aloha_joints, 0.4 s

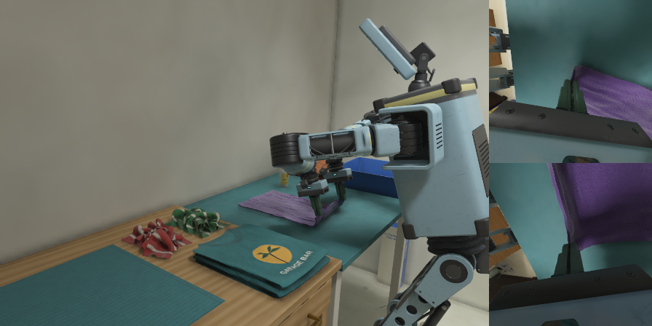R joints 103 29 -109 106 -82 73 -16, 358 -101 857, -32 4 -95, 95 0 -32, 3. L joints 100 34 -105 109 95 -76 -15, 353 123 858, -31 -5 -95, 95 2 -32, 3. Torso joints 464. Base. Camera -267 1374 1381, 60 -76 -24, -78 -62 2
[1.737, 0.592, -1.826, 1.901, 1.652, -1.325, -0.269, 0.03, 1.800, 0.504, -1.902, 1.850, -1.430, 1.270, -0.280, 0.03, 0.464, 0.000, 0.000, 0.000]

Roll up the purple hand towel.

[1.680, 0.493, -1.782, 1.515, 1.945, -1.476, -0.575, 0.03, 1.709, 0.427, -1.833, 1.476, -1.153, 1.443, -0.580, 0.01, 0.464, 0.000, 0.000, 0.000]
